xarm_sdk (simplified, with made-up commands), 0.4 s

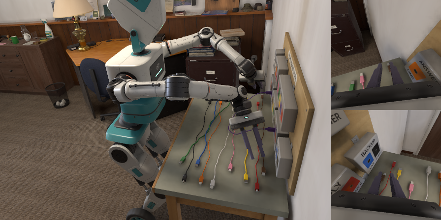R 626 -291 77, 34 -59 -73, -94 -27 -22, 30. L 639 313 78, 29 62 -73, 95 -25 16, 28. Base. Camera 562 -1076 769, -30 80 -52, 95 29 -11
right.set_servo_cartesian([626.2, -290.7, 77.2, -163.2, -40.5, -84.8])
right.set_gripper_position(198)
left.set_servo_cartesian([639.1, 313.4, 78.0, 167.4, -41.3, 83.8])
left.set_gripper_position(184)
base.move(0.0, 0.0, 0.0)

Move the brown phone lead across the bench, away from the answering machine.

right.set_servo_cartesian([650.0, -290.3, 61.9, -162.8, -40.4, -84.4])
left.set_servo_cartesian([664.5, 312.4, 61.4, 166.9, -41.3, 83.4])
base.move(-0.1, 0.0, 0.0)
